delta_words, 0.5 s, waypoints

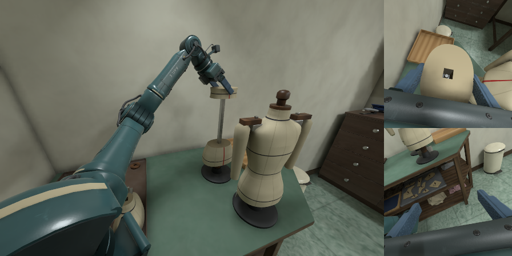R 428 421 -100, -12 42 90, 99 9 9, 110. L 134 67 576, 67 70 26, 36 0 -93, 85. Base. Head 44 23. Camera 1231, 0 39 92, 100 0 0

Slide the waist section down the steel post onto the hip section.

R right 0 L right 1 down 170 away 2 ccw 1 close 10 B500500500
